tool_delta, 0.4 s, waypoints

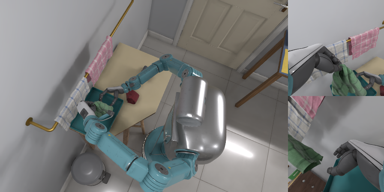R -111 1244 488, -38 9 -92, -92 0 38, 49, tips 15 15 125, 21 79 125, 4 79 125. L -156 982 373, 15 83 54, 84 18 -51, 0, tips 14 -36 126, 22 -48 125, 4 -48 126. Base. Camera 2213, 9 91 40, 100 -10 0

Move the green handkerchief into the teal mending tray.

R499498503496503499486t500508500i500492500m500492500 L500500500500500500501t502490498i499505498m500503498 B500500500
